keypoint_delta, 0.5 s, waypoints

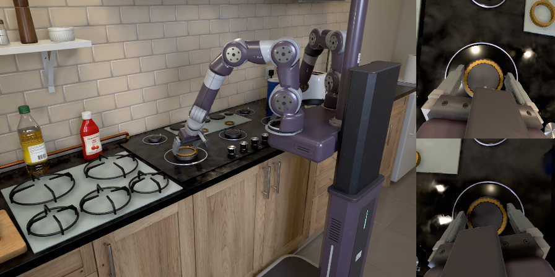R 374 571 1713, -43 85 31, 60 0 80, 94. L -109 572 1293, -30 85 44, 82 0 57, 94. Base. Camera 1523, -1 38 93, 100 2 0

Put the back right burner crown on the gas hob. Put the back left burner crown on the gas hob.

R497485499 L498485500501500501501500501 B500500500
